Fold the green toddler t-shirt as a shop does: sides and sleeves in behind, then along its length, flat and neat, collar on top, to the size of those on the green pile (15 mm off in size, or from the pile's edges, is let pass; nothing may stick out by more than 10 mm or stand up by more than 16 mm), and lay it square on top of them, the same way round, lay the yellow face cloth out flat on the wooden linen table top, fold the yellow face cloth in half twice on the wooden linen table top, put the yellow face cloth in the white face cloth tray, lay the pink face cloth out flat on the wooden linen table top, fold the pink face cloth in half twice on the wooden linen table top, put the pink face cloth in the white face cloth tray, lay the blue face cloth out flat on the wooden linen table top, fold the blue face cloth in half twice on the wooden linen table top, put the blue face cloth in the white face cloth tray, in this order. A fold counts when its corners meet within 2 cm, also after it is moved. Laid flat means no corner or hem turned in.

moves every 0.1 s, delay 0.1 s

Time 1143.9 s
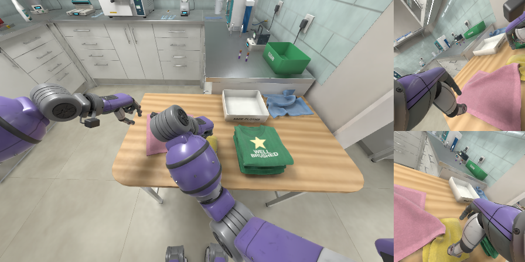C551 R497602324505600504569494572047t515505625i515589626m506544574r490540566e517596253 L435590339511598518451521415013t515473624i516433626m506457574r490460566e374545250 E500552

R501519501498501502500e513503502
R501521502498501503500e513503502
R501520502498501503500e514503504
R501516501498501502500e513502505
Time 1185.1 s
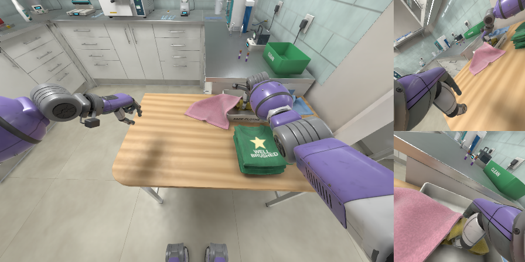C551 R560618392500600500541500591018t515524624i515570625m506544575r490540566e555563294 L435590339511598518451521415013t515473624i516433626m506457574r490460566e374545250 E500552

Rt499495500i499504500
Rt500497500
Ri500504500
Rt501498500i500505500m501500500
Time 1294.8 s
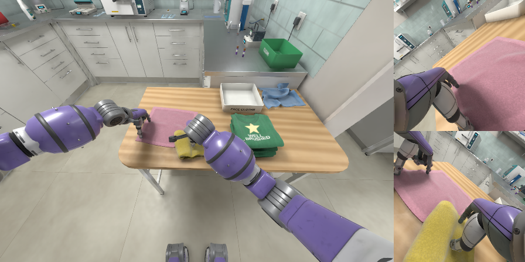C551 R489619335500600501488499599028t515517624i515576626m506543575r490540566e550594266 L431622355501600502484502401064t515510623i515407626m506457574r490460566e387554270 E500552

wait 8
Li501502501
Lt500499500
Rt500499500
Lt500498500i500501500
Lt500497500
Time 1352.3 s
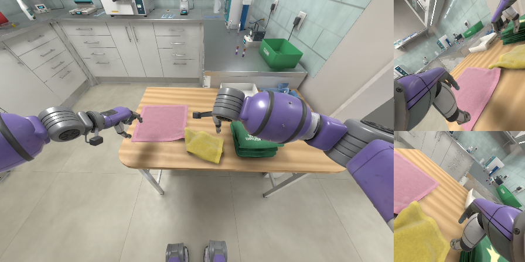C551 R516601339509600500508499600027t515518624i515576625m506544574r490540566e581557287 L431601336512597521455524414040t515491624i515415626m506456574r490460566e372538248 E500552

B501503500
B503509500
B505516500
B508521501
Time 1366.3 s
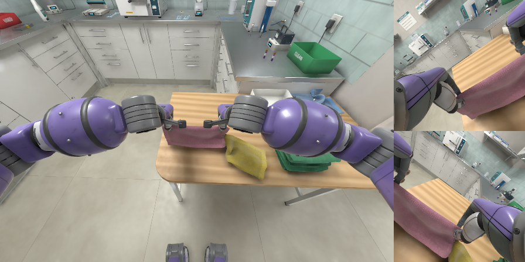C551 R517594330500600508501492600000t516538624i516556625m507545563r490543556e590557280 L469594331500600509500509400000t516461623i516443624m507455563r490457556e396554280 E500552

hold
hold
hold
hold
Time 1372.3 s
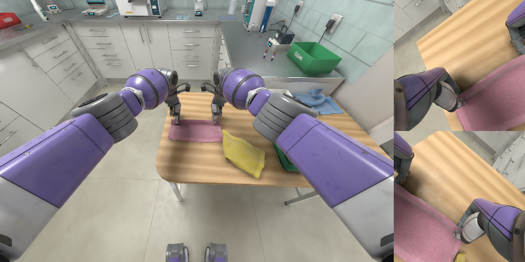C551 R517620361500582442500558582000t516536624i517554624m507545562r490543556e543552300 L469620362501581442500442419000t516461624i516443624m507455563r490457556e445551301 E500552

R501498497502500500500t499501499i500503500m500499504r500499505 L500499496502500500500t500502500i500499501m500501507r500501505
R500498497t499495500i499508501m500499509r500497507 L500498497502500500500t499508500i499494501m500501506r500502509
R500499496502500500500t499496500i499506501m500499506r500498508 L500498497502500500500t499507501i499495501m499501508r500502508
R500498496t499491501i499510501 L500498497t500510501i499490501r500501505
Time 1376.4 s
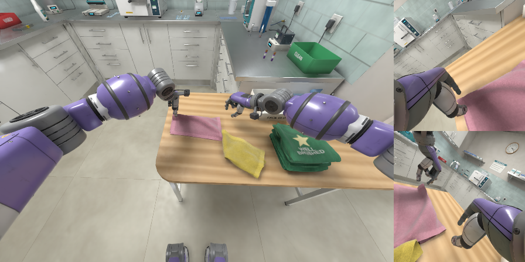C551 R535606365480595523445469577017t515525624i515570626m506544574r490540566e598552275 L469608368500600491500491400017t515475624i515431625m506457574r490460566e416554293 E500552

R511502498507488505500
R509503498506489505500
R507502498505490504500
R506502498505492503500
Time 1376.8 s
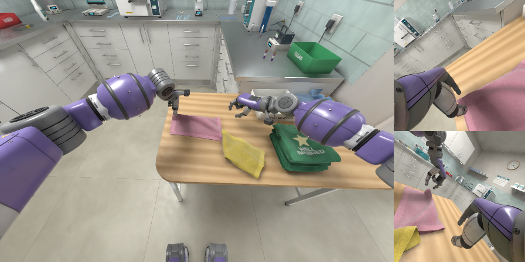C551 R539606364469591528436458564017t515525624i515570626m506544574r490540566e599558271 L469608368500600491500491400017t515475624i515431625m506457574r490460566e416554293 E500552

R503501499503495502500
hold
hold
hold
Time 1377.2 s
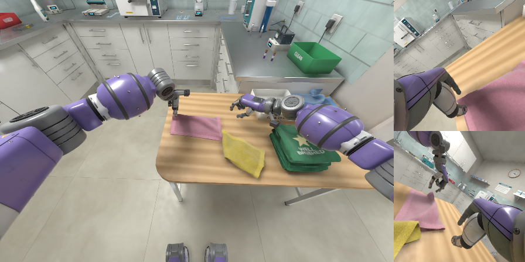C551 R540607364464588530432453557017t515525624i515570626m506544574r490540566e597562269 L469608368500600491500491400017t515475624i515431625m506457574r490460566e416554293 E500552

R498500501499498498500 L499499498
R496500502498495495500t500501500i500499500 L499497496501501500500
R495499503497494493500 L498496494502502500500
R494499503496493492500i500498500 L498496493502502499500
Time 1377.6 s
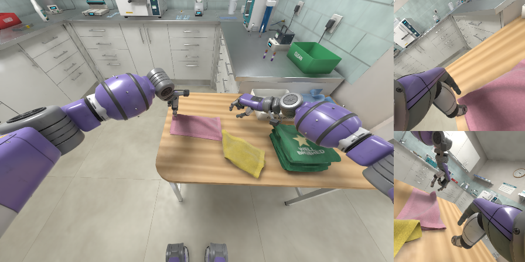C551 R539607365467591526427458554016t515525624i515569626m506544574r490540566e596560272 L469607367500600493498493400017t515475624i515431625m506457574r490460566e414554293 E500552

R493500504496492491500 L499496492502502499500
R492500504495491490500t500501500i500498500e488487521 L499495491502503500500
R491500504495491490500e486486522 L498495491503503500500
R490500505495490489500 L497496490503503500500
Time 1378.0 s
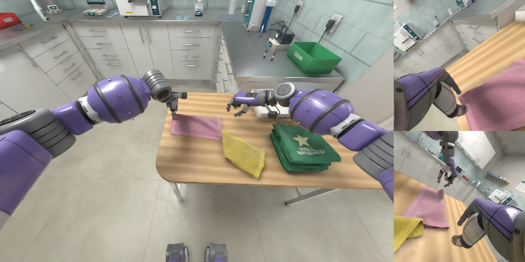C551 R537607365476595518418470548015t515526624i515568626m506544574r490540566e593557278 L469605363500600495495495400017t515475624i515431625m506457574r490460566e411554291 E500552

R489500505495489488500t500501500i499498500 L498497489503503500500
R489501505494489488500t500502500 L498499488502503500500
R489501505494490488500t500505499i500494499m500500499 L498500488503503500500
R489502504494490488500t500502500i500498500m501500500 L498500488503503499500e488498493
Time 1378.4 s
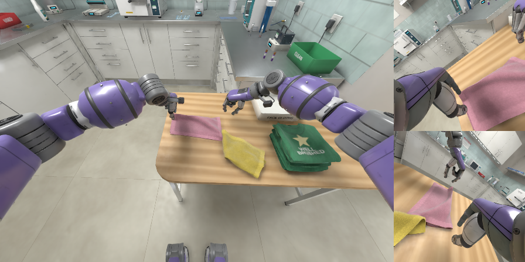C551 R533608367490599507408488537012t515527624i515566626m506544574r490540566e584552287 L468604359500600500491500400017t515475624i515431625m506457574r490460566e406554288 E500552

R489502504495489488500i500499500m500500501 L499500488503503499500
R489503504495490488500m500500501 L499499489502503500500
R488506504496490488500 L500500489502503500500
R489509504497491489500 L500500489503503499500
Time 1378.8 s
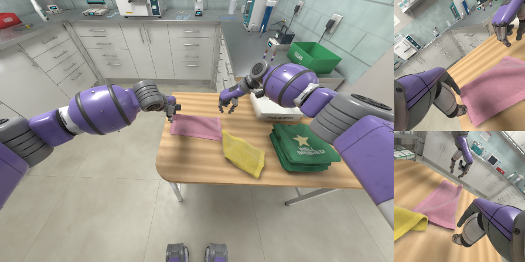C551 R529609369506600499403506523010t515529624i515564626m506543575r490540566e571548296 L467604355501600504487504401017t515475624i515431625m506457574r490460566e402554285 E500552

R490515503498491490500 L501501489
R491519503499492491500 L501500490502502500500
R492521502499493492500 L501500492502502500500
R495516501499495494500e450498503 L500500494
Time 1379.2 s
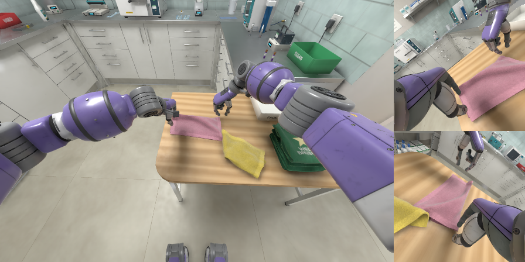C551 R526615370519598498402519511010t515529625i515564626m506544575r490540566e554547301 L468604351502600507484507402017t515475624i515431625m506457574r490460566e399555282 E500552

R497509500e467498501 L500500496501501500500
R500502501e488498499
Re498498499
hold
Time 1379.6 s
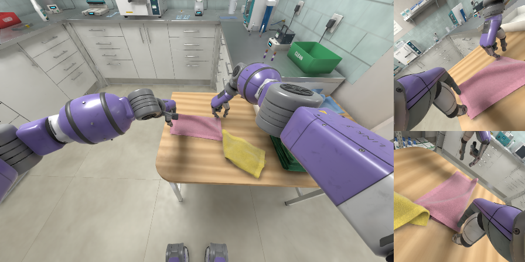C551 R525618370523597499403523508010t515529625i515564626m506544575r490540566e541546302 L468603349502600509483509402017t515475624i515431625m506457574r490460566e398555281 E500552

R500501500500500499500
hold
hold
L500500500
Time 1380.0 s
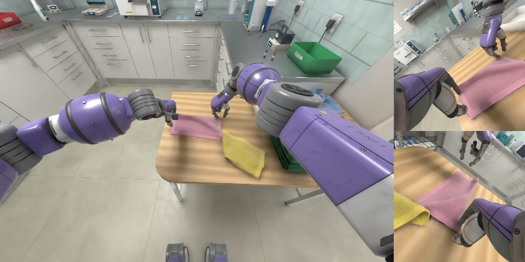C551 R525618370524597499403524507010t515529625i515564626m506544575r490540566e540546302 L468604349502600509483509402017t515475624i515431625m506457574r490460566e398555281 E500552

R500501500
hold
R500502499
R501502499
hold
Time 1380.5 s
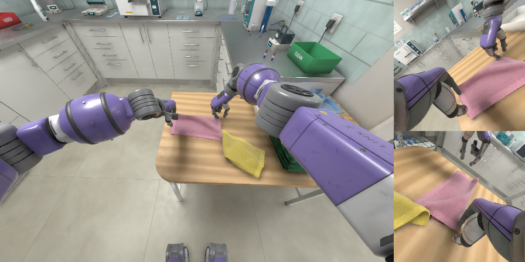C551 R525618369524597498403524507010t515529625i515564626m506544575r490540566e540546302 L468604349502600509483509402017t515475624i515431625m506457574r490460566e398555281 E500552

R501501500
R500502500
R500502499
hold
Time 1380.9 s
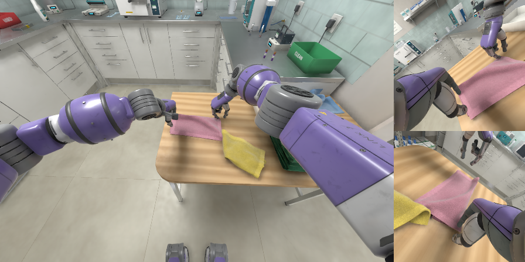C551 R525619369524597499403524508010t515529625i515564626m506544575r490540566e541547302 L468604349502600509483509402017t515475624i515431625m506457574r490460566e398555281 E500552

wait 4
Ri500500499
hold
hold
hold
Ri500501501
R501500503502500500500e515502499
R501500503505499499500
R501500498508499499500
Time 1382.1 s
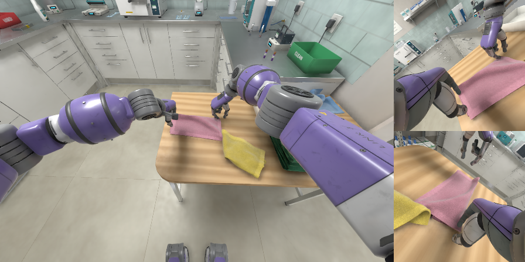C551 R526619370524597500403524508010t515529625i515565626m506544575r490540566e548548301 L468604349502600509483509402017t515475624i515431625m506457574r490460566e398555281 E500552

R500500495509499500500
R500500495509498501500
R499500497509498500500
R499500498508498500500
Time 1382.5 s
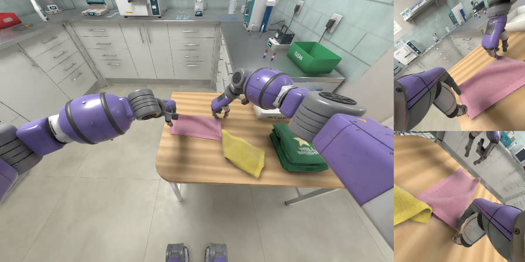C551 R526619369525596513403524509010t515529625i515565626m506544575r490540566e565549298 L468604349502600509483509402017t515475624i515431625m506457574r490460566e398555281 E500552

R499500499505499500500
hold
hold
hold
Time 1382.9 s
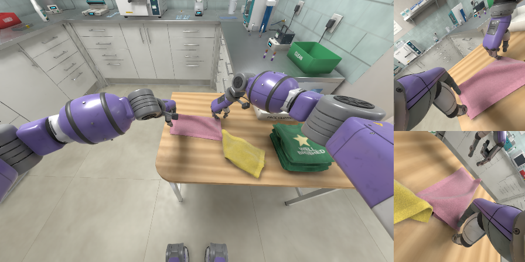C551 R525619369525595519403524509010t515529625i515565626m506544575r490540566e567549297 L468604349502600509483509402017t515475624i515431625m506457574r490460566e398555281 E500552

hold
R500501500
hold
R501502500
R501502500
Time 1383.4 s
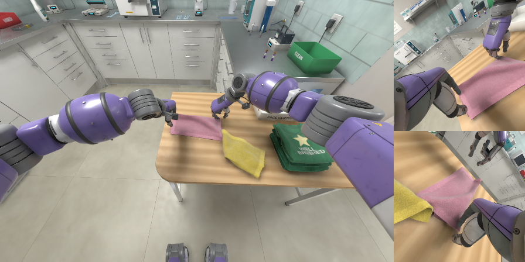C551 R525619369525595519403524509010t515529625i515565626m506544575r490540566e567550297 L468604349502600509483509402017t515475624i515431625m506457574r490460566e398555281 E500552

R501502500
R499502499
R498502497
R497501496
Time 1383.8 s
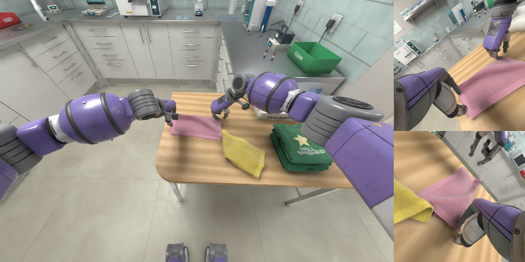C551 R525620369525595519403524509010t515529625i515564626m506544575r490540566e567550297 L468604349502600509483509402017t515475624i515431625m506457574r490460566e398555281 E500552

R497502495i499501500
R497502494
R499502494
R499502493
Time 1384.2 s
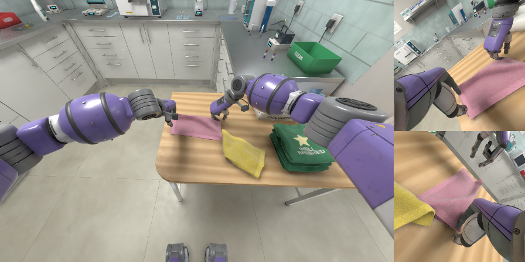C551 R524620367525595519403524509009t515529625i515563625m506544575r490540566e569550296 L468604349502600509483509402017t515475624i515431625m506457574r490460566e398555281 E500552

R499503492
R500503492i499502500
R500502492i499503500
R500503492
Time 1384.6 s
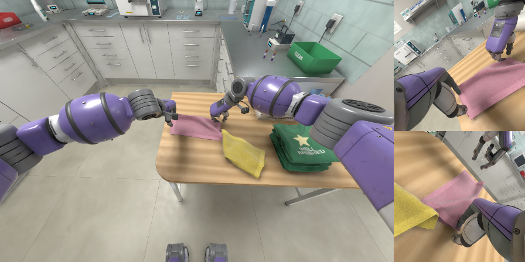C551 R524620364525595519403523509009t515529625i515563625m506544575r490540566e572550295 L468604349502600509483509402017t515475624i515431625m506457574r490460566e398555281 E500552

R499503492i499504501
R499503494
Ri499504501
hold
